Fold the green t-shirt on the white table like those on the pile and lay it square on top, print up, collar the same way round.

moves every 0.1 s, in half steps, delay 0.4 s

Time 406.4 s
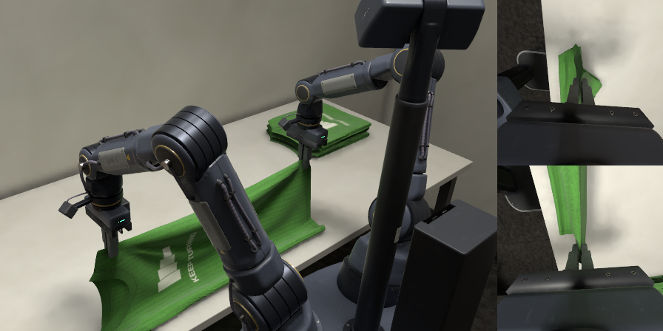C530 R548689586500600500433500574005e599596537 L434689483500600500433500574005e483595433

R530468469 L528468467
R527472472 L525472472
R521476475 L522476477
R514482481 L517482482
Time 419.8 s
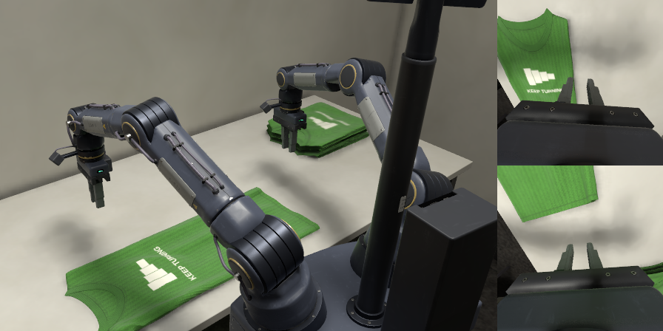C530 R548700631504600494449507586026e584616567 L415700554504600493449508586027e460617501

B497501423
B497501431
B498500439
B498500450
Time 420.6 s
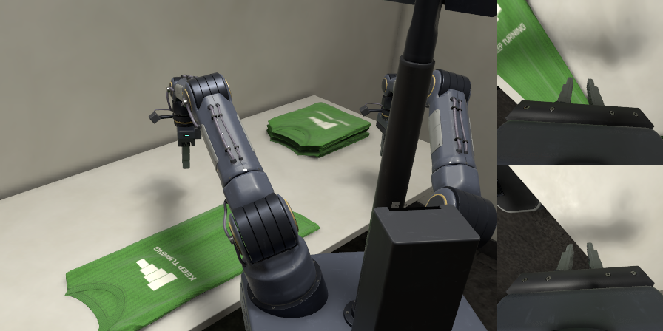C530 R623700619501600493490507599026e626616549 L470700605500600492490508599027e486617536

hold
hold
hold
R490498490500502500500 L499498494500502500500
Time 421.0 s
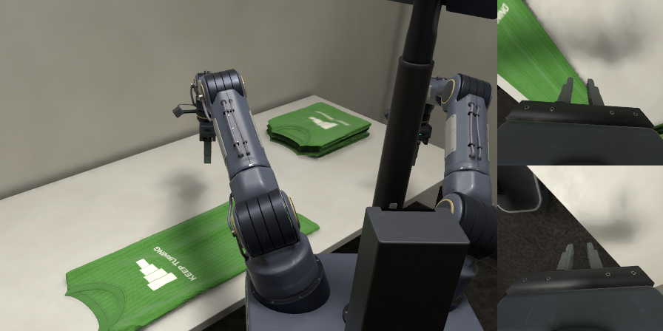C530 R631700616500600493495507600026e631616545 L477700609500600492495508600027e490617539

R474498483500504500504 L496498491500504500503
R458498475502506500500 L495498487502508500500
R446498467502510500507 L495498485502510500506
R431498456502512500500 L491498479502512500500
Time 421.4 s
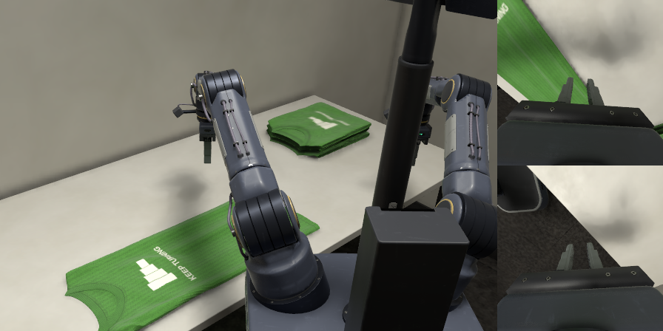C530 R630700615500600493495507600026e631616545 L477700609500600492495508600027e490617539

R417498451502514500503 L489500478502514500503
R413498447502514500500 L489500476502516500500
R410498446502516500504 L489500476502516500504
R412498446502516500500 L489500476502516500500
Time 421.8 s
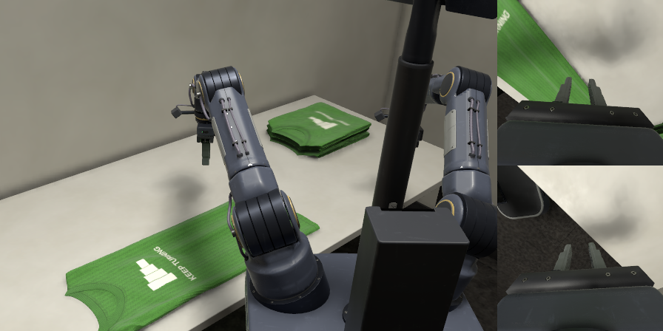C530 R619700609500600494502506600033e627609541 L476700606500600493502507600033e489614537

R412498446502516502503 L488500474502516500503
R413498447502514502500 L490500474502516500500
R415498447502514500504 L490502474502516500503
R415500447502514500500 L488502474502516500500
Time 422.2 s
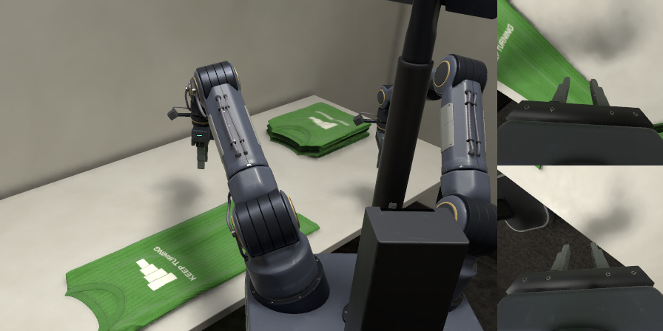C530 R599700597500600496514504599043e619600536 L473701601499600495515505599043e486610534

R414500445502516500503 L488502474500514500503
R417498447500516500500 L491502475500514500500
R417498447500514500504 L492504475502516500503
R414500445502514502500 L490504474502516500500
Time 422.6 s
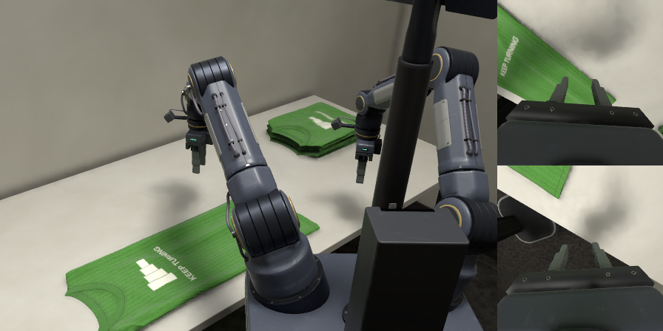C530 R582700586500600497524503597050e611595531 L470702596499600496526504597049e484607530

R416500445502514502503e443490474 L488502472502516500503
R417498447502516500500 L490502472502516500500
R417498447502516500504 L490504472502516500503
R419500446502514500500 L490506474502516500500
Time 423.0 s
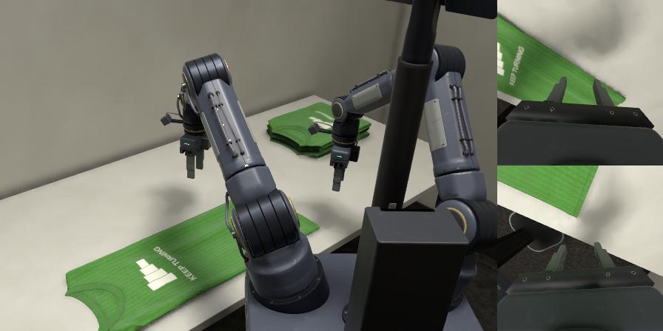C530 R566700577500600498533502594054e601593526 L469703592499600497535503594051e481604526

R419502446502514500503 L490506474502516500504
R419502446500516500500 L490504474502516500500
R421504446500516502503 L490506472502514500503
R421510446500516502500 L490506472502514500500
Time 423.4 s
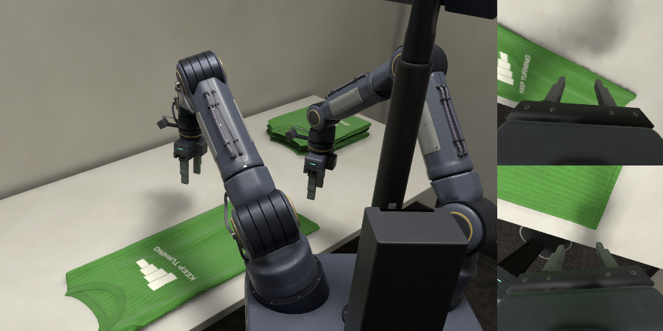C530 R547701564500600500544500590064e589591520 L466704586499600499547502588062e479602523

R421518446500516500504 L490506472502514500503
R421522446500516500500 L490506474500516500500
R421526446500516502503 L490508474500516500504
R421530446500516502500 L492516471500516500500
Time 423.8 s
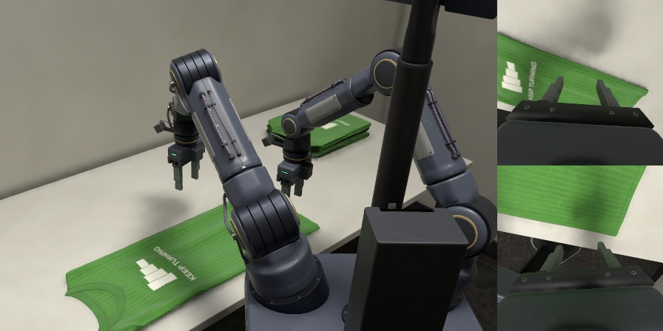C530 R532702554500600500553500585067e578593514 L464705581500600500555500584064e476600519

R422532445500516500503 L491522469500514500505
R422534445500516500500 L489528468500514500500
R425534447500514502500 L490530472500514500500
R434532453500512502500 L492532473500512500500
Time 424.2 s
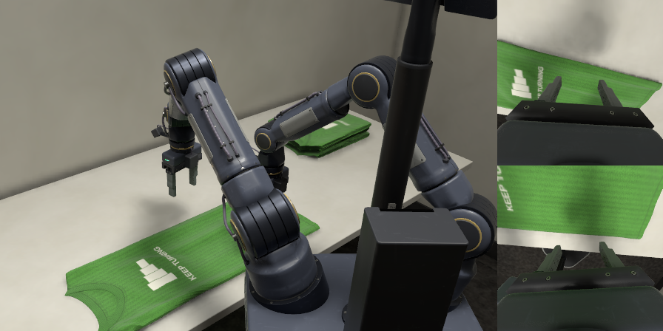C530 R516707543500600500563500578074e565598509 L461708576500600500564500577071e474599516

R446526461500510502503 L495528479500510500504
R459520470500510502500 L496520482500508500500
R470514476 L497514486500506500500
R485506489500504500500
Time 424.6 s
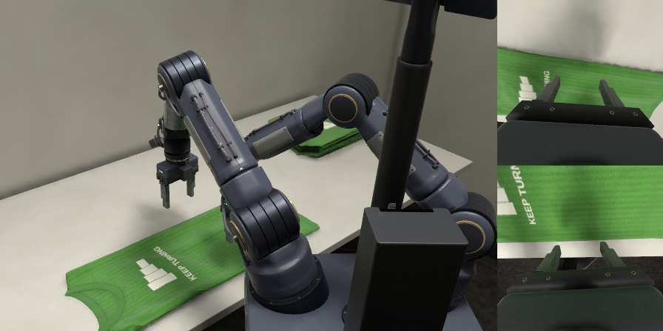C530 R499715532501600500571499570080e554606503 L459715569500600500571500570080e471600515

L501500496500502500500
hold
R503498497
hold
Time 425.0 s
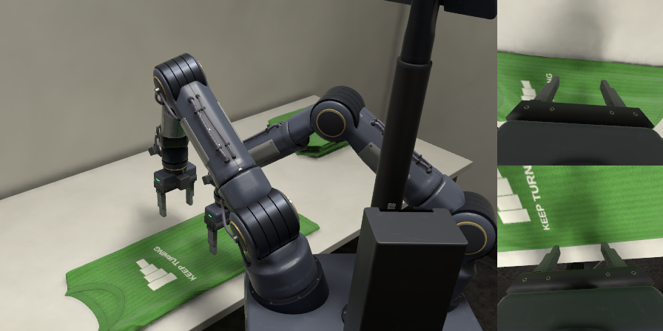C530 R494718528500600500574500567080e549611500 L458718567500600500574500567080e469602515

hold
R502498500
L504498499
hold
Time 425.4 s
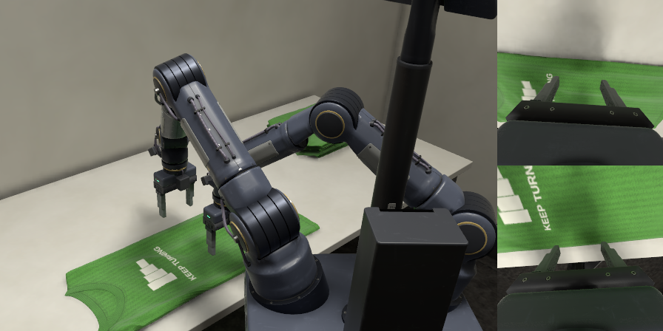C530 R494718528500600500574500567080e549611500 L458718567500600500574500567080e469602515

hold
hold
R503504497 L502502498
R505510497 L503508497
R507518496 L503518497
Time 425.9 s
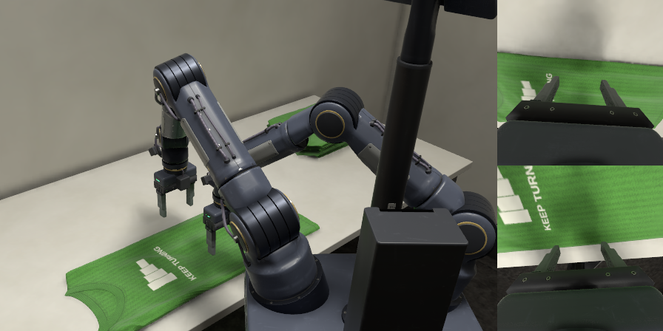C530 R494718528500600500574500567080e549611500 L458718568500600500574500567080e469602515

R507524496 L504524499
R507532496 L506530499
R507536496 L506536499
R507538496 L505538497
R505540497 L503540497
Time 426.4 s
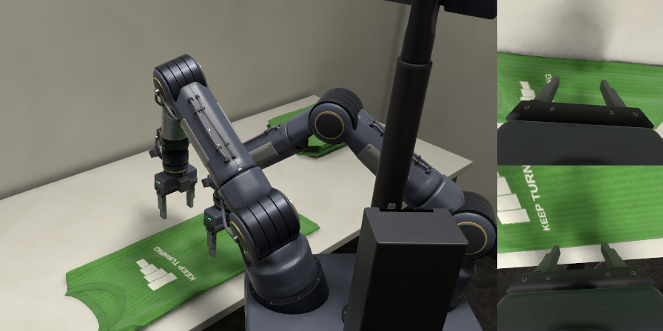C530 R495721528500600500574500567080e548612500 L459721567500600500574500567080e469604517

R503540497 L502538500
R502538498 L502538498
R502532500 L502532498
R502528500 L502526498
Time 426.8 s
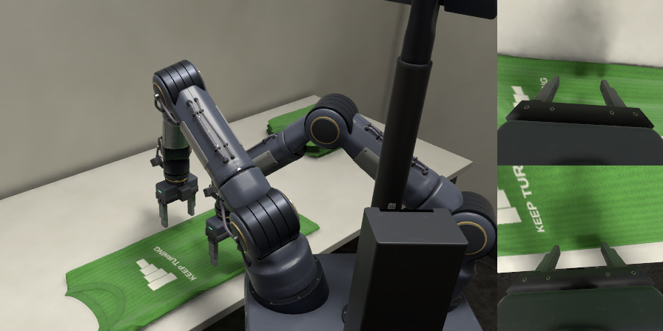C530 R496728527500600500574500567080e546617501 L459728567500600500574500567080e468608521

R503522497 L502520500
R502514498 L502514498
L502506498
hold
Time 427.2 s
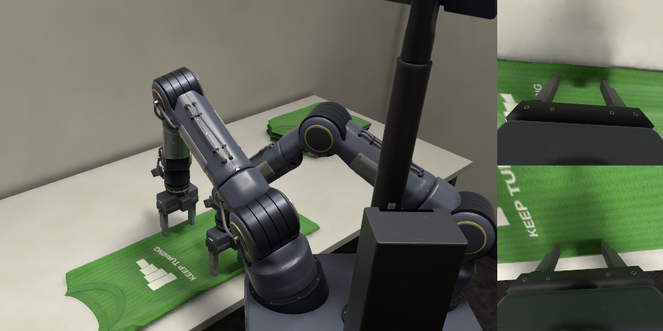C530 R496737528501600500574500567080e544621503 L459737567500600500574500567080e467613524

hold
hold
R499504496500500500495 L499504496500500500495
R499504494500500500490 L499504494500500500490
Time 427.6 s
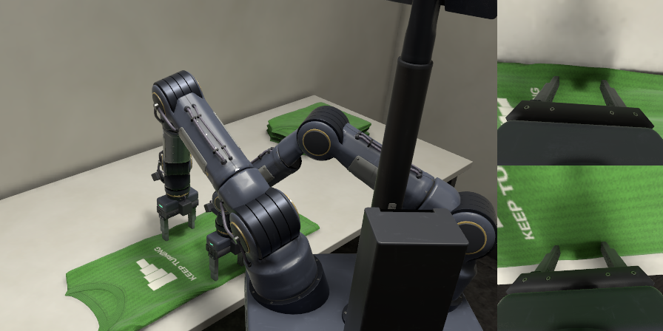C530 R496738527500600500574500567080e544622503 L459738568500600500574500567080e467614524

R497504495 L496504493
R496504493500500500490 L496504493500500500490
R496504493 L496504493
R498504492500500500490 L498504492500500500493
R498504492 L498504490e503502503
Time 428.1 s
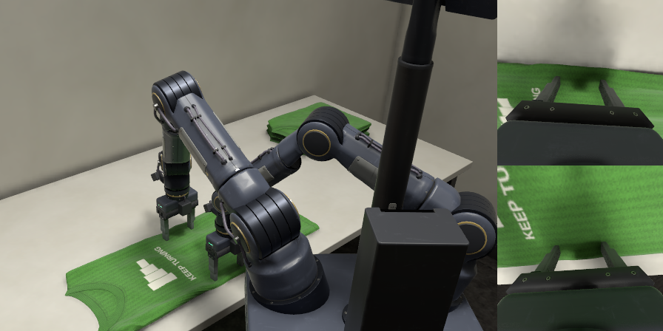C530 R495738527500600500574500567077e544623503 L459738567500600500574500567067e466614524

R499504494500500500493 L498504492500500500494
R498504492 L496504493
R498504492500500500494 L498504492500500500494
R498504492 L496504493
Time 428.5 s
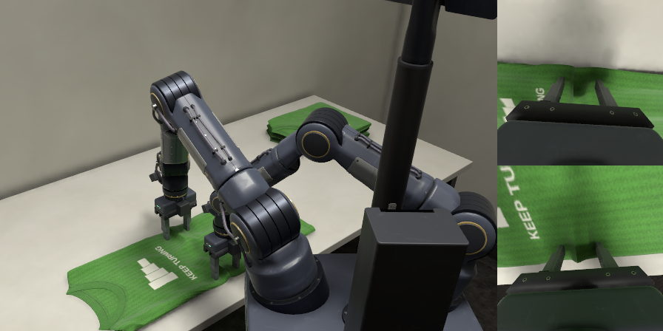C530 R494738526500600500574500567055e543623502 L458738566500600500574500567055e466614524

R499504494500500500495 L498504492498500500495
R498504492 L496504491
R498504492500498500494 L498504492500500500494
R496504493 L496504491
